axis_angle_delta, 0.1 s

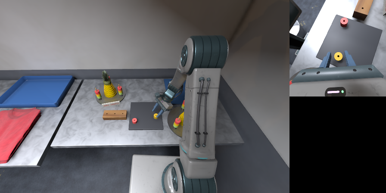R 436 94 68, -25 43 -86, 86 50 0, 43. Base. Camera 2 153 715, 67 3 -75, 4 -100 0

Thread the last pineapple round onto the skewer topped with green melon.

position: 0.2 -0.2 -1.9
base: 0.0 0.0 0.0
